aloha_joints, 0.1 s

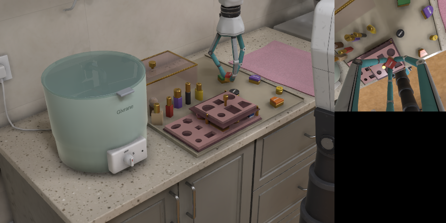R joints 70 47 -70 110 -100 100 37, 436 -146 141, -3 1 -100, -92 -38 2, 25, tips 0 -17 198, 17 10 199, -18 10 199. Torso joints 434. Base. Camera -387 1062 879, 58 -63 -51, -75 -66 -4
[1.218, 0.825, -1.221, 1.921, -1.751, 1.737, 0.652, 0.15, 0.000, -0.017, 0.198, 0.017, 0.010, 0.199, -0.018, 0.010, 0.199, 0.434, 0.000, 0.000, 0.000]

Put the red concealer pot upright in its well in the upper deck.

[1.211, 0.785, -1.216, 1.899, -1.766, 1.747, 0.865, 0.06, 0.000, -0.009, 0.195, -0.003, 0.002, 0.192, 0.002, 0.004, 0.192, 0.434, 0.000, 0.000, 0.000]
